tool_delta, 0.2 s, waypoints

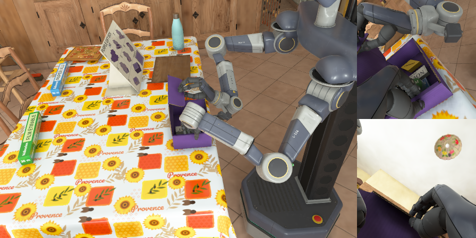R -39 628 964, -100 3 -4, -3 -100 0, 0, tips 15 39 123, 22 52 125, 4 54 125, -13 52 121, -27 51 108. L 7 765 853, -1 100 7, 3 7 -100, 4, tips 15 -34 124, 21 -53 126, 5 -54 125, -12 -54 122, -28 -51 110. Base. Camera 1593, -5 62 78, 100 8 0

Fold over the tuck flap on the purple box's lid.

R500491503504500500500t503525489i498485494m501492497r501497499l500500500 L500502504500501499496t502472489i498517493m500506498r500504499l502503499 B500500500
